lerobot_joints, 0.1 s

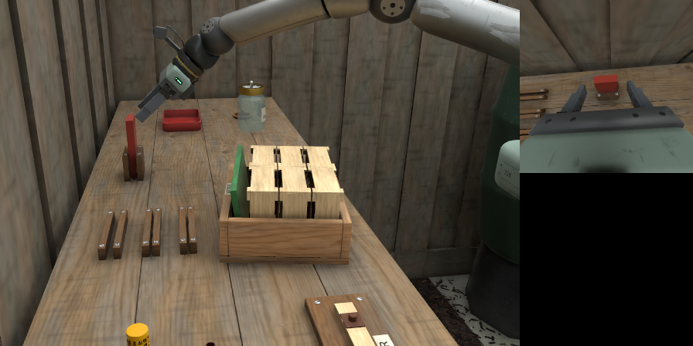R joints 14 65 -21 48 61 34 -57, 857 -266 151, 73 0 -69, 0 -100 0, 75. Torso joints 578. Camera 779 827 437, -15 -92 -37, -99 16 1
{"j1.pos": 14.0, "j2.pos": 65.3, "j3.pos": -21.0, "j4.pos": 47.6, "j5.pos": 61.0, "j6.pos": 34.3, "j7.pos": -57.4, "grip.pos": 69, "t1.pos": 578.2}

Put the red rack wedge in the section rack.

{"j1.pos": 14.1, "j2.pos": 68.3, "j3.pos": -22.0, "j4.pos": 43.2, "j5.pos": 60.2, "j6.pos": 35.2, "j7.pos": -54.9, "grip.pos": 69, "t1.pos": 578.2}
